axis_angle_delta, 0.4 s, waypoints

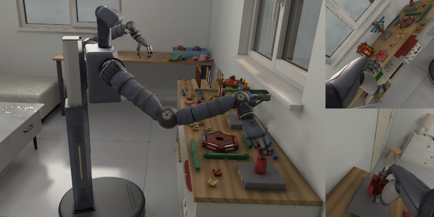R 618 -650 148, 38 -13 -91, -28 -96 2, 51, tips 15 11 124, 24 77 126, 6 77 126, -10 43 56, -22 42 51. L 340 400 333, 0 -1 -100, -83 56 0, 43, tips 15 -18 124, 21 -76 125, 4 -76 125, -12 -77 122, -27 -79 109. Base. Camera -67 -1534 694, 26 90 -35, 96 -26 3

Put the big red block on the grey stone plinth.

right position: -0.1 0.0 -2.1; gripper: 3.6; thumb: 0.1 1.9 -0.2; index: -0.1 -0.9 -0.1; middle: 0.0 -0.9 -0.2; ring: 0.0 0.0 -0.1; little: 0.1 -0.1 0.0
left position: 0.0 0.0 0.0; gripper: 4.4; thumb: 0.0 0.0 0.0; index: 0.0 0.0 0.0; middle: 0.0 0.0 0.0; ring: 0.0 0.0 0.0
